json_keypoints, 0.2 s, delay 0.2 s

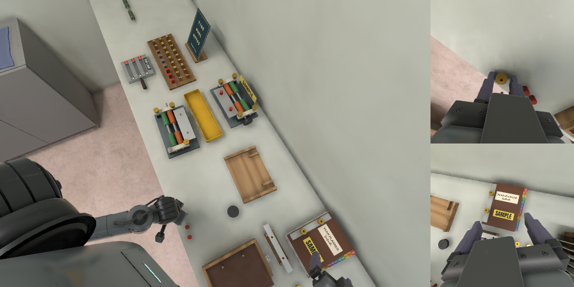R 331 -300 202, 57 0 -82, 0 -100 0, 94. L 130 177 19, 0 0 -100, 18 -98 0, 36. Base. Head 42 69. Camera 202 37 902, 27 24 -93, 66 -75 0
{"right": {"points": [261.9, -300.1, 300.2, 330.6, -243.3, 201.7, 330.6, -357.3, 202.0]}, "left": {"points": [129.9, 177.1, 139.4, 134.7, 149.6, 19.4, 124.8, 204.2, 19.3]}, "base": [0.0, 0.0, 0.000], "head": [0.725, 1.200]}

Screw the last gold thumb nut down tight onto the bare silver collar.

{"right": {"points": [261.7, -299.7, 300.2, 330.3, -243.0, 201.6, 330.3, -357.0, 201.9]}, "left": {"points": [129.2, 177.9, 133.3, 130.8, 167.8, 13.4, 127.3, 187.5, 13.3]}}
